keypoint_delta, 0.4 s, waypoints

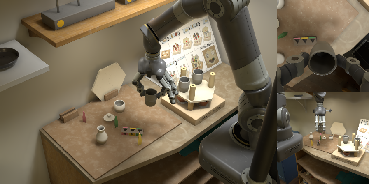R 58 940 1233, 0 100 0, 98 0 -20, 43, tips 0 -35 176, 30 99 175, 0 31 178, -30 95 176. Base. Camera 1163, 0 60 80, 100 -1 0

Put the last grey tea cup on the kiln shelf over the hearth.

R627479577519501507484500492t500509498i500500500m500487497r500500500 B500500500
